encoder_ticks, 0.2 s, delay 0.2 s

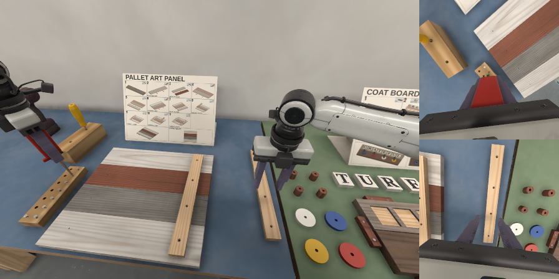R joints 85 41 -86 103 86 -92 -112, 454 -176 89, 0 0 -100, -11 -99 0, 54. L joints 107 57 -112 63 -78 87 -32, 530 491 139, 1 0 -100, -59 -81 0, 42. Torso joints 317. Base. Head 0 40. Camera 155 0 515, 77 0 -64, 0 -100 0
3011,2518,1073,3224,3028,1004,779,54,3267,2701,770,2768,1159,3034,1682,42,317,0,0,2048,2047,2504

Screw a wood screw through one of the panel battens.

3011,2517,1074,3223,3029,1003,778,54,3263,2700,769,2765,1161,3034,1680,32,316,0,0,2048,2047,2503
